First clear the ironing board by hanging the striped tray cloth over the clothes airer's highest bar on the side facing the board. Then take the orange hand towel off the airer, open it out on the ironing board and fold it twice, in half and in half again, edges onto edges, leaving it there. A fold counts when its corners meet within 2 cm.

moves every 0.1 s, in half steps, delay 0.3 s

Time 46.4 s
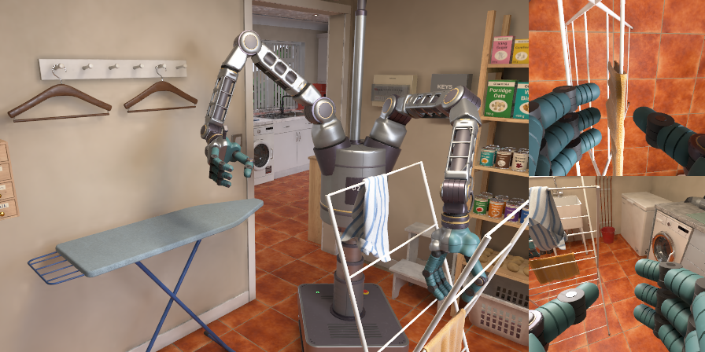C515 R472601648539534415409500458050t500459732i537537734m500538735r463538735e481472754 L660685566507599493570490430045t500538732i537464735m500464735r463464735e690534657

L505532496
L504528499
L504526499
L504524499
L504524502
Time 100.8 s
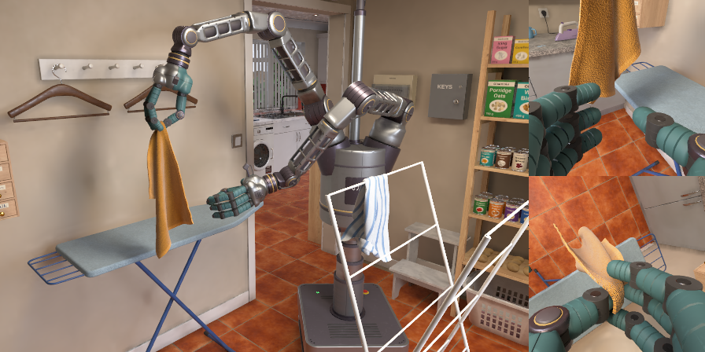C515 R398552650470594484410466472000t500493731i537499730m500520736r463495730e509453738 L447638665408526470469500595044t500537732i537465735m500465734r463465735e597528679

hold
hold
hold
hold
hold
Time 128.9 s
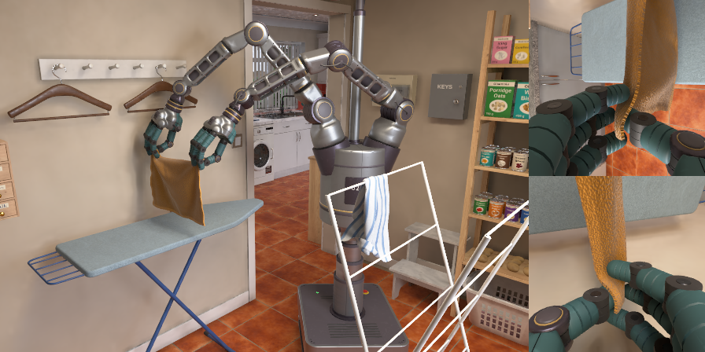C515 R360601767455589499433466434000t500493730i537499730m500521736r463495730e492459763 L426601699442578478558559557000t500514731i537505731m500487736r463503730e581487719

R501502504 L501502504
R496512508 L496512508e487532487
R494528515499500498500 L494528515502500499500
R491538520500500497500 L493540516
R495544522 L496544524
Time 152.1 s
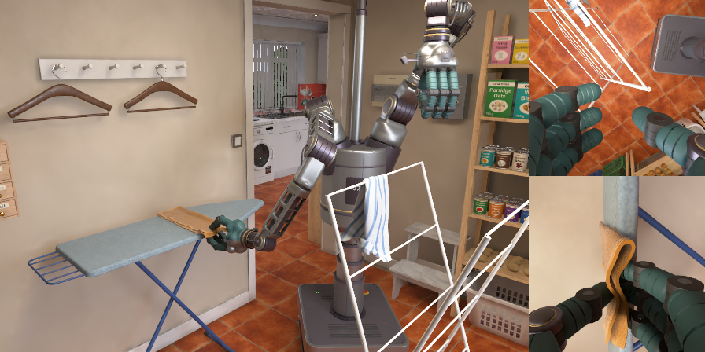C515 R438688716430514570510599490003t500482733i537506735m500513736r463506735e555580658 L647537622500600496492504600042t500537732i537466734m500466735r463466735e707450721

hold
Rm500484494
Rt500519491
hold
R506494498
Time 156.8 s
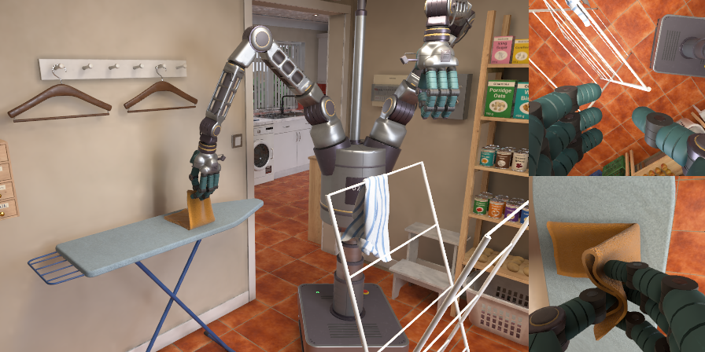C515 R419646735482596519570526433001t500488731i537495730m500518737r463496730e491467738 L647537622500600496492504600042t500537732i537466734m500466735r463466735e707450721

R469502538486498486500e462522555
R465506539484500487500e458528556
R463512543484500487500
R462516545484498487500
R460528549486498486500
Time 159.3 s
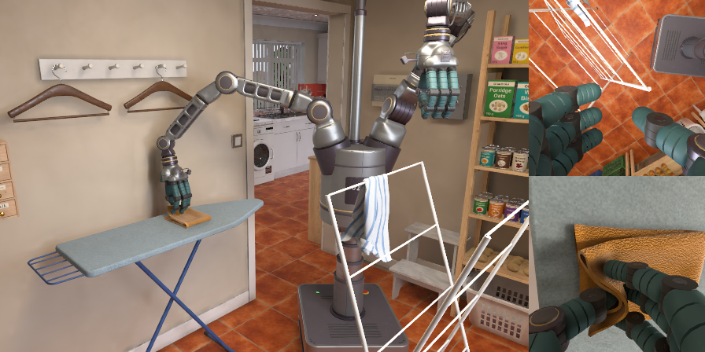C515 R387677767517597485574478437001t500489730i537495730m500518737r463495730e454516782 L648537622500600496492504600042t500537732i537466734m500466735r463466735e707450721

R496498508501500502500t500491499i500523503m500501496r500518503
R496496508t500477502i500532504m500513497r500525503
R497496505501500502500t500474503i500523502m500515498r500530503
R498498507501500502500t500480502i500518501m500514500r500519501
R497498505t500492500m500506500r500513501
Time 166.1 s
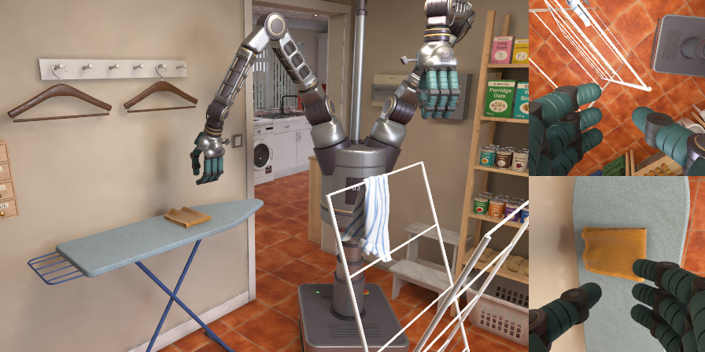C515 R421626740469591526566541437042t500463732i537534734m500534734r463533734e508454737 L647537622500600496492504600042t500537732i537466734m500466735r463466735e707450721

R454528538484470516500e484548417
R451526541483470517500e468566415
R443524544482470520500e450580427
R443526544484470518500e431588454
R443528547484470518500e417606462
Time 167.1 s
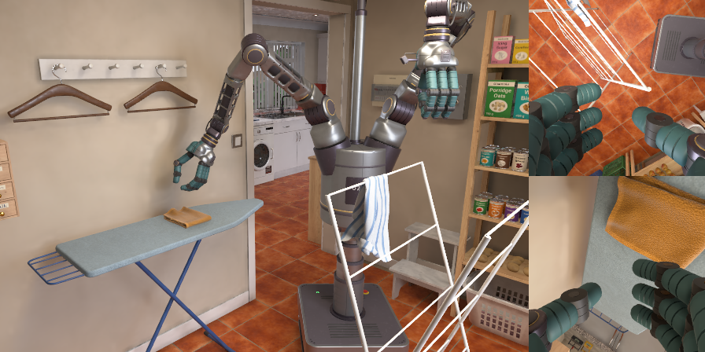C515 R395640757445581481580545460042t500463732i537534734m500534734r463533734e487483719 L647537622500600496492504600042t500537732i537466734m500466735r463466735e707450721

R460532536487478513500
R460534536487480513500
R458538534487480513500e441588580
R460538536487482513500e449582583
R466530531489484512500
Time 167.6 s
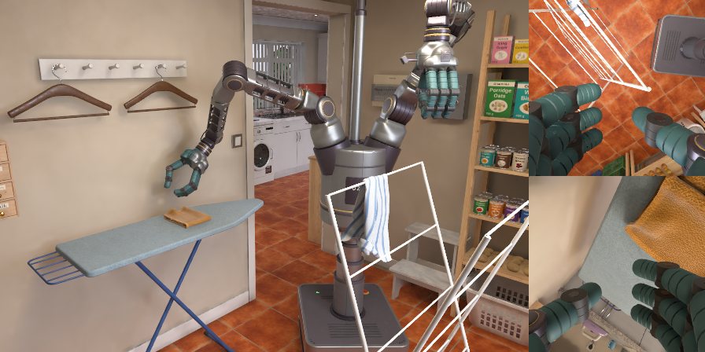C515 R381650766443570457582551474042t500463732i537534734m500534734r463533734e462514733 L648537622499600496492504600042t500537732i537466734m500466735r463466735e707450721

R476520525492488509500
R487510516
hold
R502496499500502503500
hold
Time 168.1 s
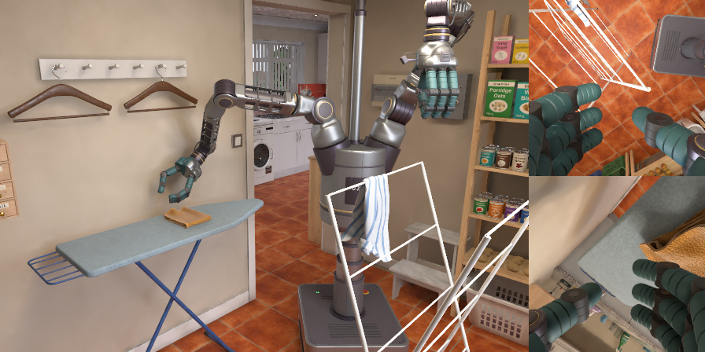C515 R372658772445561443581555481042t500463732i537534734m500534734r463533734e454529747 L647537622500600496492504600042t500537732i537466734m500466735r463466735e707450721

R501498502
R503498503503498500500
R504498502506496501500
R506496498511492501500
R508496494517490502500
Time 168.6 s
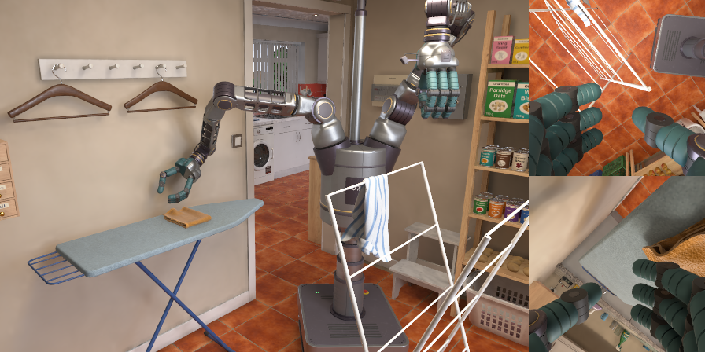C515 R371659772444560443580557481042t500463732i537534734m500534734r463533734e454530748 L647537622500600496492504600042t500537732i537466734m500466735r463466735e707450721

R508496491523486502500
R510498490527484504500
R511502488529482504500
R513502487531482503500
R513500487531480503500
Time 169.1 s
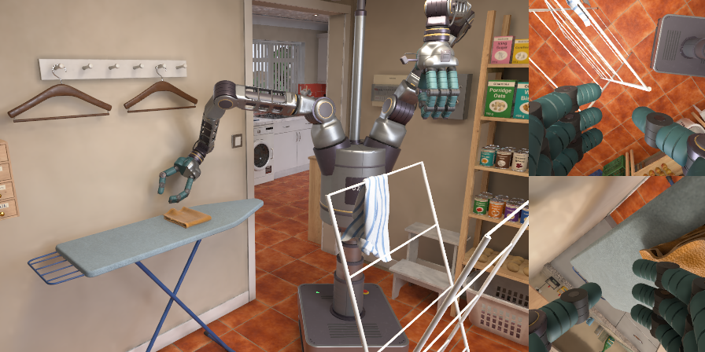C515 R373659771449567447580559497042t500463732i537534734m500534734r463533734e456528741 L648537622500600496492504600042t500537732i537466734m500466735r463466735e707450721

R513498487531480503500
R514500489531480503500
R513500487531482503500
R511502485531482503500
R511502485532480505500e535508430
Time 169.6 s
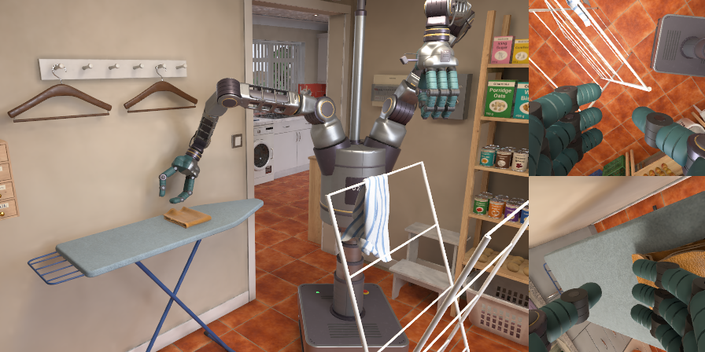C515 R375661768454578457577559525042t500463732i537534734m500534734r463533734e460525729 L647537622500600496492504600042t500537732i537466734m500466735r463466735e707450721

R513502487531482503500
R513504487527484501500
R511508488521484501500
R512516493519484498500
R512520493516486497500
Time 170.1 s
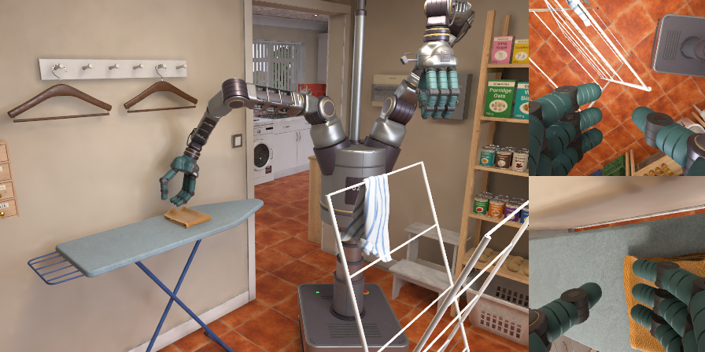C515 R378662765458587475567548556042t500463732i537534734m500534734r463533734e470525711 L647537622500600496492504600042t500537732i537466734m500466735r463466735e707450721

R511522491515488496500
R509520492511490494500
R507518496506492495500
R504514502501496494500
R503512503496498495500
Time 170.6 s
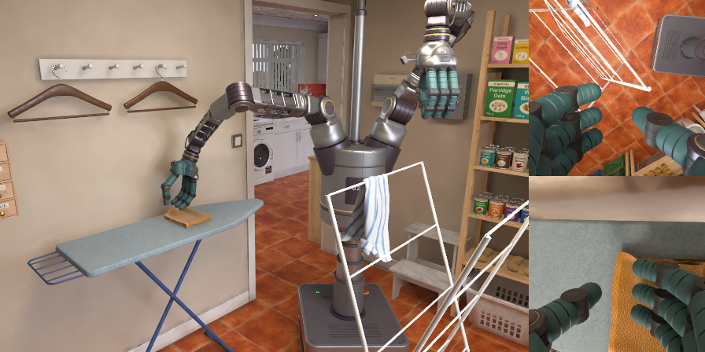C515 R381668762464592483559536572042t500463732i537534734m500534734r463533734e474530704 L647537622500600496492504600042t500537732i537466734m500466735r463466735e707450721

R501510504496500495500
R503508503495500494500
R501508502493500495500
R501508504495500497500
R503508503495500497500
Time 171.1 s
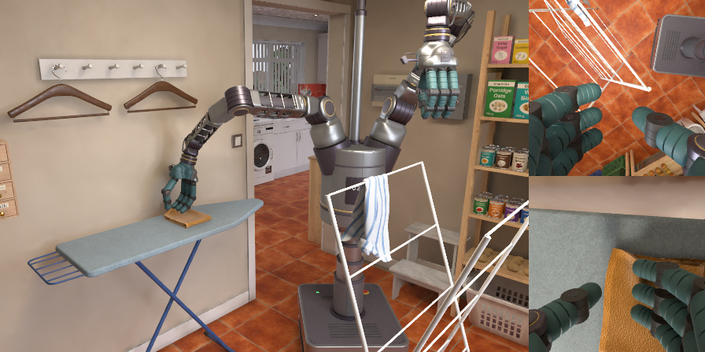C515 R381672762468593483559534574042t500463732i537534734m500534734r463533734e472533706 L647537622500600496492504600042t500537732i537466734m500466735r463466735e707450721

R501506504495500494500
R501506504495500494500
R500508503496500495500
R501508502495500497500
R500506503495500497500
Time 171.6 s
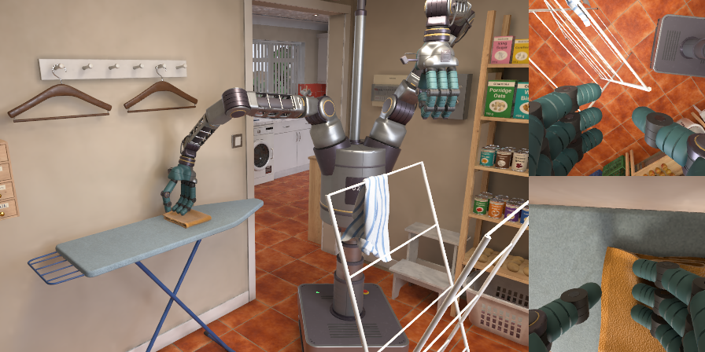C515 R381675762474594478561534572042t500463732i537534734m500534734r463533734e468536711 L647537622500600496492504600042t500537732i537466734m500466735r463466735e707450721

R500502503495500497500
R503500503
R503490503r500501500e502506496
R504476502
R505462509496502501500
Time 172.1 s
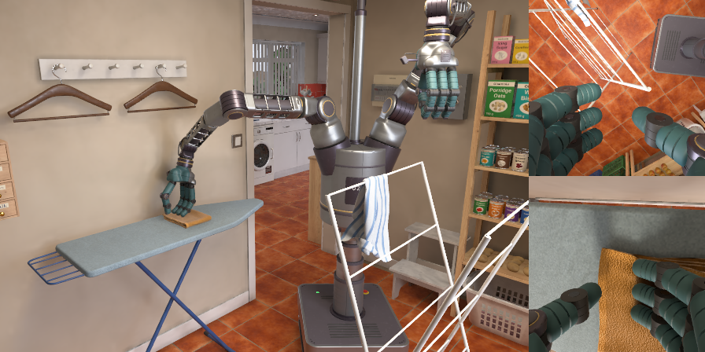C515 R381678762477594474562534570042t500463732i537533734m500534734r463533734e465538715 L647537622500600496492504600042t500537732i537466734m500466735r463466735e707450721

R508450522492506499500
R512450539486512496500
R515456547484516493500
R513466544484514493500
R510474534488510495500
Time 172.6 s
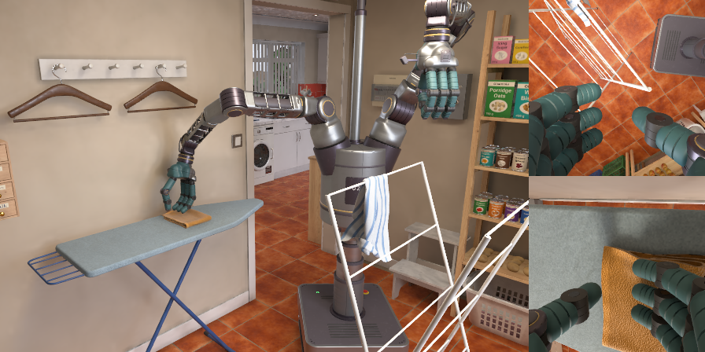C515 R382671764477593472564536568042t500463732i537533734m500534734r463534734e465534716 L647537622500600496492504600042t500537732i537466734m500466735r463466735e707450721

R507484521493506498500
hold
L504498502
hold
R503496503t500499500i500501500
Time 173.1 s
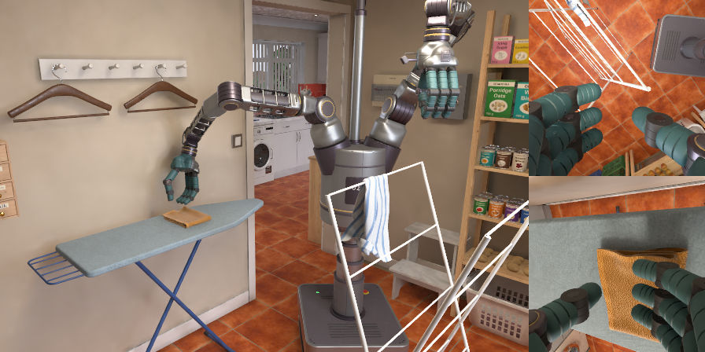C515 R385664772477590464572541556042t500463732i537533734m500534734r463534734e461528726 L647537622500600496491504600042t500537732i537466734m500466735r463466735e707450721

R506490501t500494500i500507500m500506500r500506500
R509480495t500488500i500512500m500512500r500512500
R515464487501500502500t500484500i500516500m500516500r500516500
R520450481504500505500t500482500i500517500m500517500r500517500e526466463
R530436470507500505500i500513500m500513500r500513500
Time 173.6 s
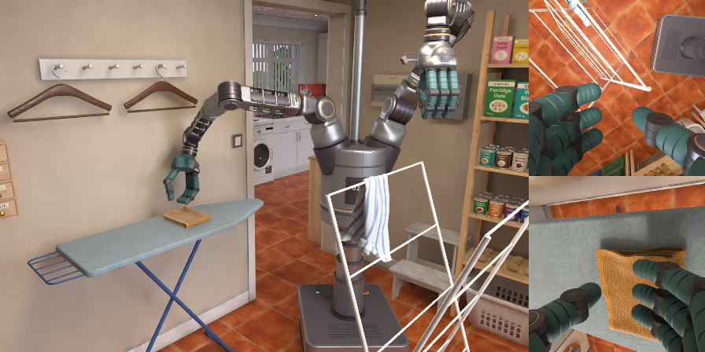C515 R385664772477591464572540556045t500462732i537535734m500535734r463535735e461528726 L647537622500600496492504600042t500537732i537466734m500466735r463466735e707450721

R537426459507498505500t500492500
R542422450507498505500r500503500
R545424445505500503500e570430437
R547430435505500503500
R550436428505498503500
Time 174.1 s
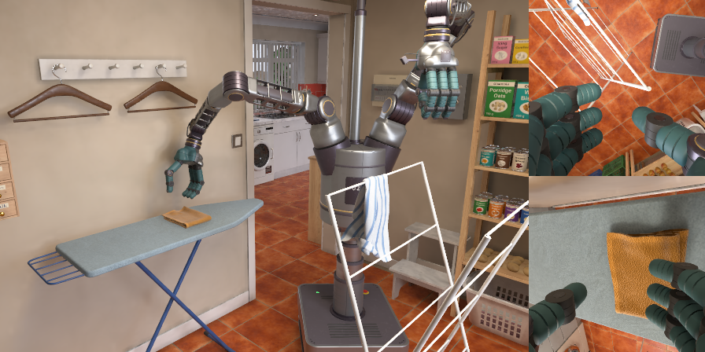C515 R390651766473591468570541558087t500442732i537557734m500557734r463557735e470515716 L648537622500600496492504600042t500537732i537466734m500466735r463466735e707450721

R553442426505498503500e591442438
R554446424505498503500e595450440
R554450421505498503500e599454441
R553450420504498505500e605458445 L503496503
R555450419504500505500e610464448
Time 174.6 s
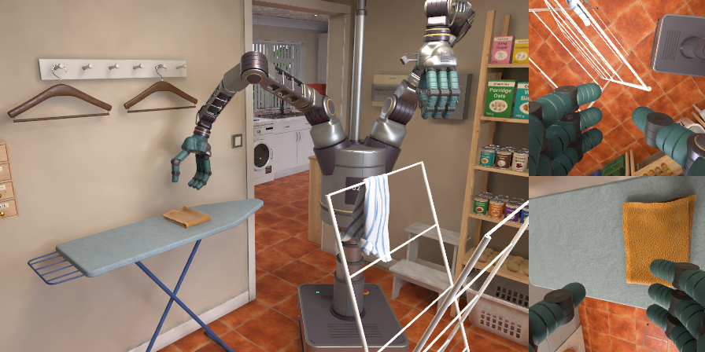C515 R404632747467591474568542560089t500440732i537558734m500558734r463558735e497494696 L648537622500600496492504600042t500537732i537466734m500466735r463466735e707450721

R556452420504500505500e614470453
R554452421505498503500e617474456
R551452424505498503500e616482461
R545456432504498505500e605488468
R539464444503500503500e591494475
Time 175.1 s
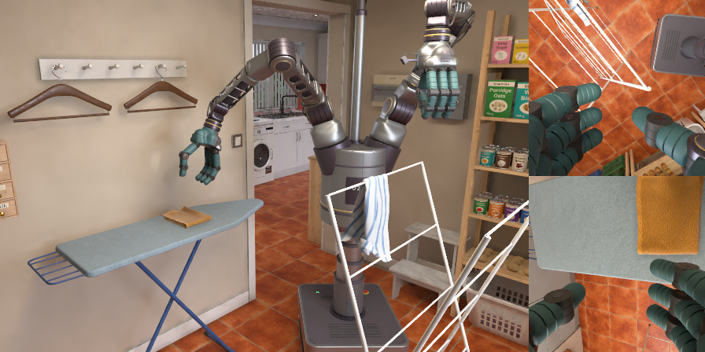C515 R416621729463590478566542562089t500440732i537558734m500558734r463558735e521485685 L648537622500600496491504600042t500537732i537466734m500466735r463466735e707450721

R530470457503500503500e570498484
R521478469e549500491
R512486483
hold
R501496502
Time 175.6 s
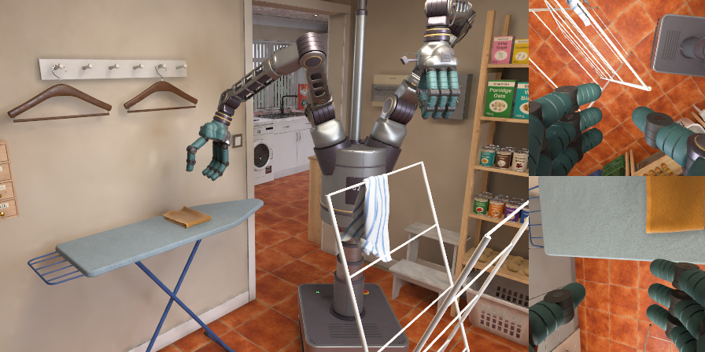C515 R427610712459590483565541564089t500440732i537558734m500558734r463558735e549482677 L648537622500600496492504600042t500537732i537466734m500466735r463466735e707450721

hold
hold
R504496502
hold
hold
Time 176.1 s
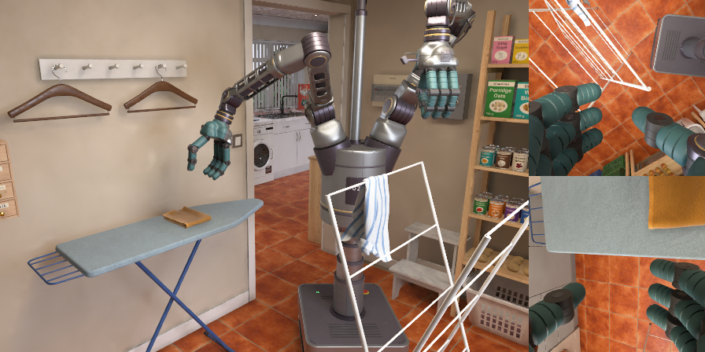C515 R428610710460590482564542564089t500440732i537558734m500558734r463558735e550482678 L648537622500600496491504600042t500537732i537466734m500466735r463466735e707450721

hold
hold
hold
hold
hold
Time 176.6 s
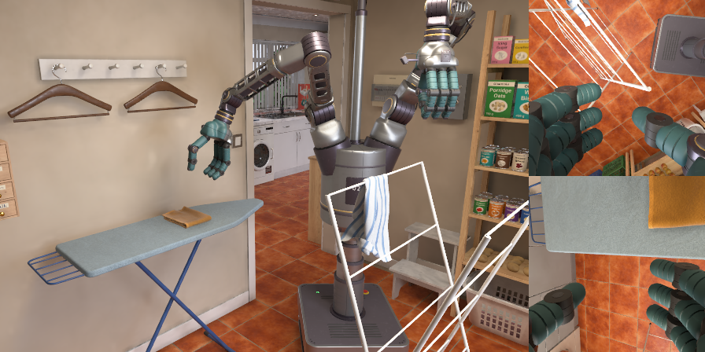C515 R428610710460590482564542564089t500440732i537558734m500558734r463558735e550482678 L647537622500600496492504600042t500537732i537466734m500466735r463466735e707450721

hold
hold
hold
hold
hold
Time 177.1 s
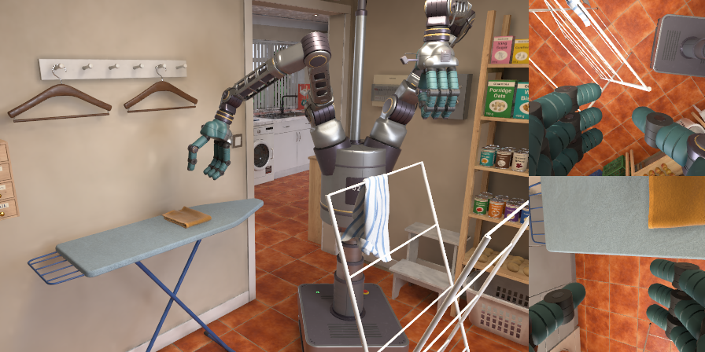C515 R428610710460590482564542564089t500440732i537558734m500558734r463558735e550481678 L647537622500600496492504600042t500537732i537466734m500466735r463466735e707450721

done
